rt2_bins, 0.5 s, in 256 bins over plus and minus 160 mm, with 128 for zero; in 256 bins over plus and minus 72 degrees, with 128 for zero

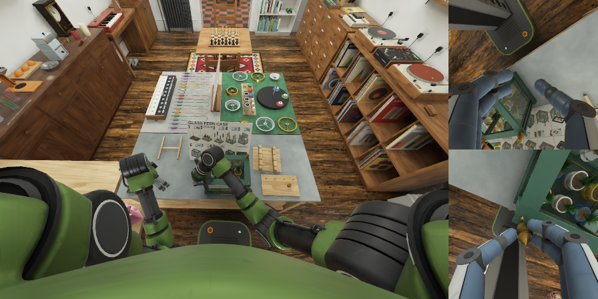R 345 118 229, 2 -3 -100, 52 -85 4, 13, tips 0 -16 145, 12 14 146, -12 14 147. L 307 311 289, -13 -25 -96, 61 74 -28, 30, tips 0 25 146, 12 -23 146, -12 -23 147. Base. Camera 99 5 986, 51 3 -86, 5 -100 0

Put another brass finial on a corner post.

0 136 133 122 128 129 128 255 128 128 128 128 128 128 128 128 128 128 128 128 128 128 128 194 128 128 128 128 128 128 128 128 128 128 128 128
